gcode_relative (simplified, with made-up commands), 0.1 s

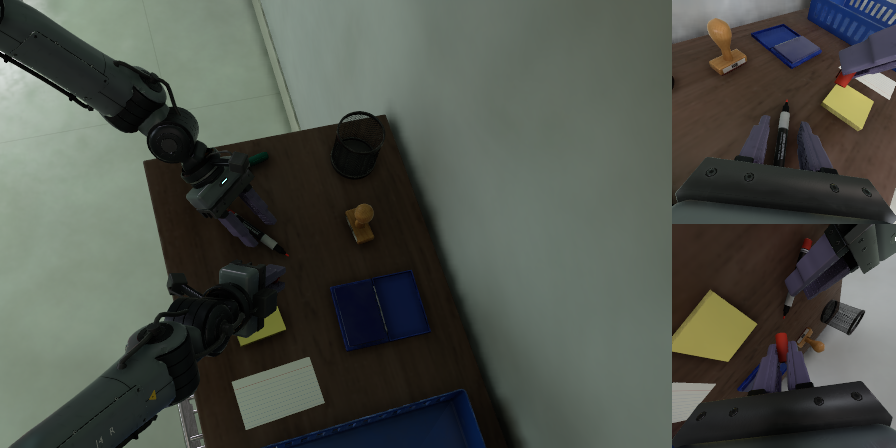R 488 -122 83, 61 40 -68, 20 75 63, 14. L 491 -15 27, 49 -62 -61, -78 -62 0, 40. Camera 354 -448 1106, 22 35 -91, 95 -28 13

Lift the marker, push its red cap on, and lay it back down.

T1 G91 G1 X0.0 Y0.0 Z0.0 A0.0 B0.0 C0.0 S0.0
T2 G91 G1 X0.6 Y-0.1 Z-1.0
